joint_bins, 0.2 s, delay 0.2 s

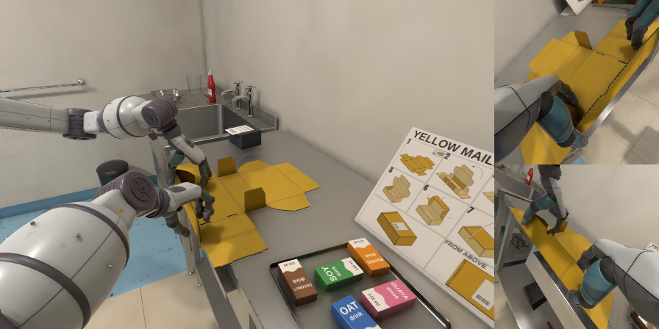R joints 79 60 -70 121 40 -45 41, 681 -150 52, 23 13 -97, 83 49 26, 42, tips 22 28 153, 30 89 154, 6 90 155. L joints 79 36 -58 103 52 -88 35, 717 92 35, -25 9 -96, -91 31 27, 73, tips 21 -12 153, 30 -105 154, 6 -106 154. Torso joints 481. Base. Camera 579 -737 523, 36 81 -46, 91 -41 -2

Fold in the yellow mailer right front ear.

133 126 125 117 144 139 108 94 128 128 128 128 128 128 128 128 128 128 128 128 128 128 128 128 162 128 128 128 128 128 128 128 128 128 128 128 128 128
